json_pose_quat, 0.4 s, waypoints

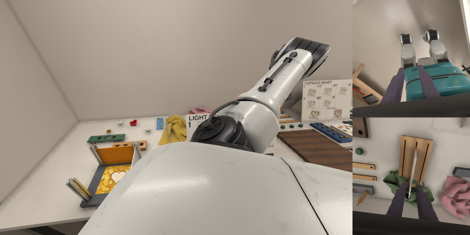R -206 -821 152, 12 -32 -94, 94 35 0, 25. L 259 94 278, -34 0 -94, 0 -100 0, 34. Base. Head -75 35. Camera 93 -85 540, 21 -79 -57, -97 -26 0
{"right": {"position": [-0.206, -0.821, 0.152], "rotation": [0.142, 0.562, 0.809, -0.098], "gripper": 0.025}, "left": {"position": [0.259, 0.094, 0.278], "rotation": [0.001, 0.985, 0.001, -0.173], "gripper": 0.034}, "base": [0.000, 0.000, 0.000], "head": [-1.307, 0.611]}

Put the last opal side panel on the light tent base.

{"right": {"position": [-0.207, -0.822, 0.106]}, "head": [-1.305, 0.611]}
